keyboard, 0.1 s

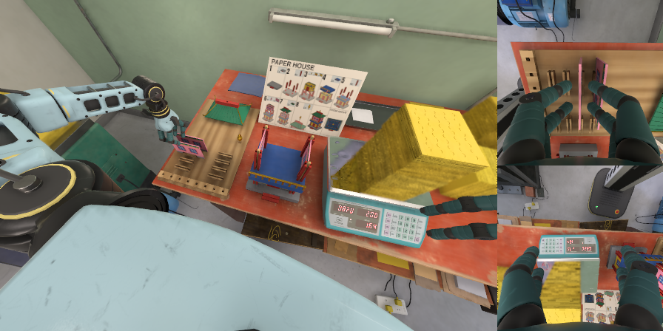R 361 273 40, 0 100 0, -98 0 22, 112, tips 19 -66 131, 19 66 131, -19 66 131, -19 -66 131. L -299 537 442, 0 100 0, 29 0 96, 22, tips 19 19 131, 19 -19 131, -19 -19 131, -19 19 131. Base. Head 25 60. Camera 1469, 0 87 50, 100 0 0

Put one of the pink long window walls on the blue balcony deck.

L> f3 x2 thumb 0 -3 0 index 0 2 0 middle 0 2 0 ring 0 -3 0
